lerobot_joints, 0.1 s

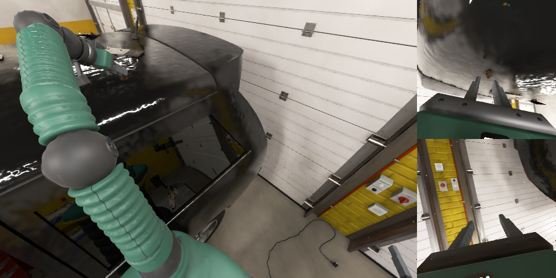R joints 15 59 -30 104 130 84 -149, 632 -382 1307, 93 30 -21, -31 95 -1, 68. L joints 93 15 21 57 25 66 -47, 299 714 1741, 62 49 -62, -54 83 11, 32. Torso joints 980. Base. Head 43 45. Camera 93 56 1971, 52 48 -70, 68 -73 0
{"right_j1.pos": 14.9, "right_j2.pos": 58.9, "right_j3.pos": -29.8, "right_j4.pos": 104.4, "right_j5.pos": 130.2, "right_j6.pos": 84.2, "right_j7.pos": -148.6, "right_grip.pos": 61, "left_j1.pos": 93.5, "left_j2.pos": 15.5, "left_j3.pos": 20.8, "left_j4.pos": 56.8, "left_j5.pos": 25.5, "left_j6.pos": 66.4, "left_j7.pos": -46.8, "left_grip.pos": 29, "t1.pos": 980.3, "forward.pos": 0.0, "left.pos": 0.0, "turn_left.pos": 0.0, "pan.pos": 43.0, "tilt.pos": 44.7}

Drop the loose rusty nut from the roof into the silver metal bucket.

{"right_j1.pos": 14.9, "right_j2.pos": 58.9, "right_j3.pos": -29.8, "right_j4.pos": 104.5, "right_j5.pos": 130.2, "right_j6.pos": 84.2, "right_j7.pos": -148.6, "right_grip.pos": 61, "left_j1.pos": 92.8, "left_j2.pos": 16.9, "left_j3.pos": 21.1, "left_j4.pos": 57.2, "left_j5.pos": 25.4, "left_j6.pos": 64.5, "left_j7.pos": -47.6, "left_grip.pos": 29, "t1.pos": 980.3, "forward.pos": 0.1, "left.pos": -0.1, "turn_left.pos": 0.0, "pan.pos": 43.0, "tilt.pos": 44.7}
